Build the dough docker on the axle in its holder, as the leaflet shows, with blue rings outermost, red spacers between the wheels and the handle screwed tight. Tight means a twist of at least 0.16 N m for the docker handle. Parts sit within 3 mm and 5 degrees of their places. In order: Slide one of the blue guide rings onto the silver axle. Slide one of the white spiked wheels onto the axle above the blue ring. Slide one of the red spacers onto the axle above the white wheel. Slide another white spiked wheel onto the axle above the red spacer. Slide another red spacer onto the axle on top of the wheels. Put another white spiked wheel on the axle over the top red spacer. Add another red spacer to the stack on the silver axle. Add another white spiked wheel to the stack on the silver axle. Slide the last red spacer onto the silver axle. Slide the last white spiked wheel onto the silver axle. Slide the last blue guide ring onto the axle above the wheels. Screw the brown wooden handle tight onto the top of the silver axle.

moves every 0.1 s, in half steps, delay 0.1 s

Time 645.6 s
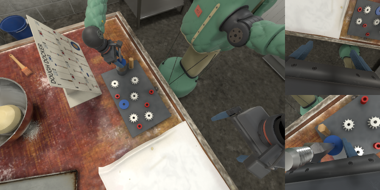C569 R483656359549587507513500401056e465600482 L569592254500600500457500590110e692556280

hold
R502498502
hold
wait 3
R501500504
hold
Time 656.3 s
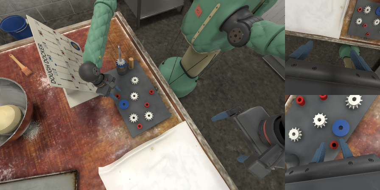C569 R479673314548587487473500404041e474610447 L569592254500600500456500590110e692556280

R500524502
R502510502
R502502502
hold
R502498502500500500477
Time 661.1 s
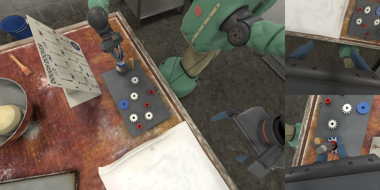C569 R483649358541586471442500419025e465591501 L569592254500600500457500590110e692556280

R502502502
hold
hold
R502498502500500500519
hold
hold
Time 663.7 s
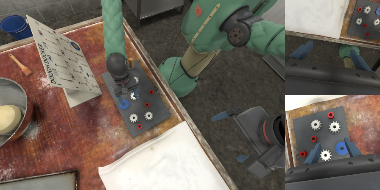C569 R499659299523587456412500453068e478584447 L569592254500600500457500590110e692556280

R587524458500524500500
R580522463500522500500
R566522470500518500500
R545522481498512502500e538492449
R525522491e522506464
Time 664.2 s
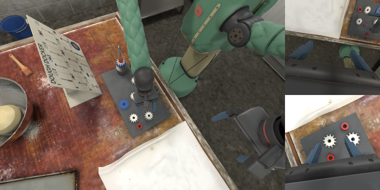C569 R521666288514587452404501472068e491573432 L569592253500600500457500590110e692555280

R509514498500502500500
hold
hold
hold
hold
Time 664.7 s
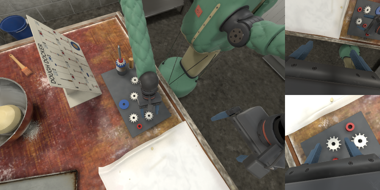C569 R524670286513587452403500475068e494572428 L569592254500600500457500590110e692555280

hold
hold
R502496502
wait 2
R502520502
R502542500
R502544500
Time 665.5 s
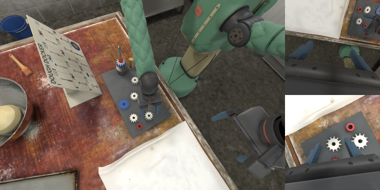C569 R524671286513587452403500475068e494573427 L569592254500600500457500590110e692555280

R502526500
R502512502
hold
R502498502
R502498502498500500476
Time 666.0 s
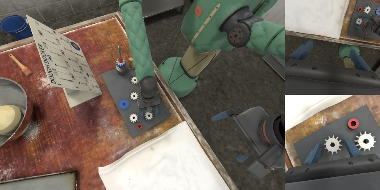C569 R524678286513587452403500475068e494577425 L569592254500600500457500590110e692555280

hold
hold
hold
hold
hold
R497474512500500502491
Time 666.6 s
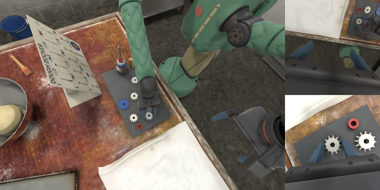C569 R524679285513586451403500475052e494577426 L569592254500600500457500590110e692555280

R489450522500498500500
R476432542500492500500
R466428560500486500500
R459424571500484500500
R457426574500484500500e456506576
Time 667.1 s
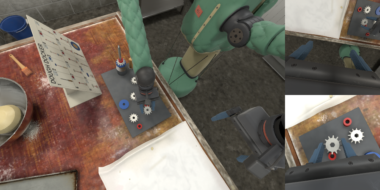C569 R520667293515586452405500470051e488572436 L569592254500600500457500590110e692555280

R456428576500482500500e460506575
R459430573502482498500
R459430575502484498500
R456430576500484500500
R456430576500484500500
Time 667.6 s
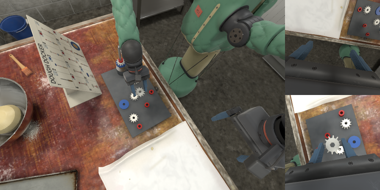C569 R509648312522587455410500456051e478570459 L569592254500600500456500590110e692556280

R459430575500482500500
R459430573500482500500e482508560
R457430574500484498500e485506558
R456432576502484498500e487508557
R455434580502484500500e487512557
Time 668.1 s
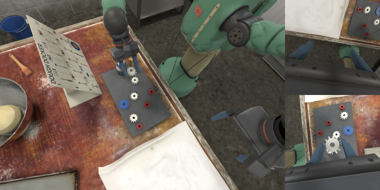C569 R497630331528586458418500443051e473570481 L569592254500600500457500590110e692556280

R458442579500484500500e490512555
R460454579500484500500e492510554
R462468576500486500500
R471484563500490500500
R481494547
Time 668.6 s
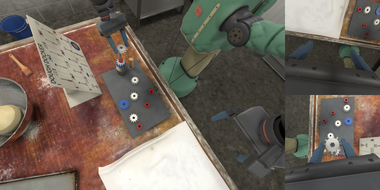C569 R486617351534586463426499432051e470571499 L569592254500600500457500590110e692556280

R489500530502498500500
R495500515
hold
hold
R501496504
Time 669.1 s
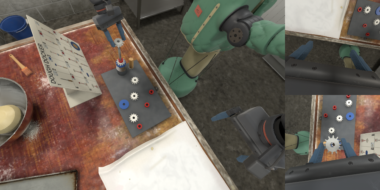C569 R482617358534587464428500431051e470573505 L569592253500600500457500590110e692556280

hold
hold
R502504502
R502512502498498500500
R501520504
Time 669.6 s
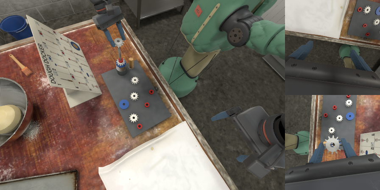C569 R482618358534587464428500431051e470573505 L569592254500600500457500590110e692556280

R499524504
R499532504e495516487
R502542502
R503556503500500500500
R501570504
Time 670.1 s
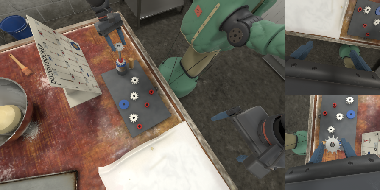C569 R482626358535586464429500430051e469576505 L569592254500600500457500590110e692556280

R499576504e489536485
R500568502e491532486
R502554502
R503538503
R502520502
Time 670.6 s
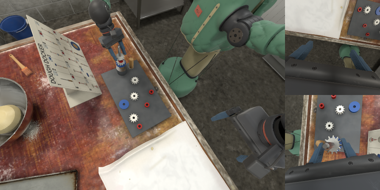C569 R482644358535586464429500430051e466584505 L569592254500600500457500590110e692556280

R501510504
R501504504
hold
hold
R502498502500500500517
